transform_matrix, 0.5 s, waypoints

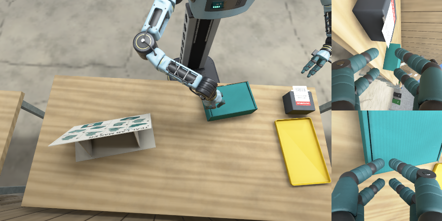R 513 -108 941, 0 38 -93, -1 93 38, 5, tips 19 -11 131, 19 11 131, -19 11 131, -19 -11 131. L 409 462 882, 58 -76 -29, 17 -23 96, 24, tips 19 20 131, 19 -20 131, -19 -20 131, -19 20 131. Base. Camera 815 -408 1857, -32 6 -95, 18 98 0
right matrix: -1.000 -0.013 -0.001 0.513 -0.012 0.927 0.375 -0.108 -0.004 0.375 -0.927 0.941; gripper: 0.005; thumb: 0.019 -0.011 0.131; index: 0.019 0.011 0.131; middle: -0.019 0.011 0.131; ring: -0.019 -0.011 0.131
left matrix: 0.794 0.168 0.585 0.409 0.608 -0.231 -0.759 0.462 0.008 0.958 -0.285 0.882; gripper: 0.024; thumb: 0.019 0.020 0.131; index: 0.019 -0.020 0.131; middle: -0.019 -0.020 0.131; ring: -0.019 0.020 0.131
base: 0.000 0.000 0.000

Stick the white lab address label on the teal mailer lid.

right matrix: -1.000 -0.006 -0.001 0.514 -0.006 0.926 0.378 -0.110 -0.002 0.378 -0.926 0.940; gripper: 0.006; index: 0.019 0.011 0.132; ring: -0.019 -0.011 0.132
left matrix: 0.782 0.183 0.596 0.432 0.623 -0.229 -0.748 0.444 0.000 0.956 -0.293 0.857; gripper: 0.023
